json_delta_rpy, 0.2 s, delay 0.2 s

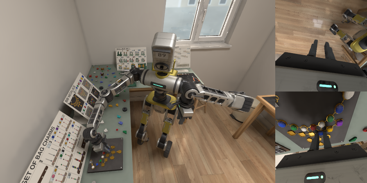R 561 -163 38, -18 30 -94, -85 -53 -1, 15. L 338 214 317, 0 -1 -100, -87 -49 0, 24. Base. Camera 835 216 877, -69 -36 -63, -46 89 -1

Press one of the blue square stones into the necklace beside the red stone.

{"right": {"position": {"x": -0.1, "y": 0.3, "z": 7.5}, "grip": 0.00}}
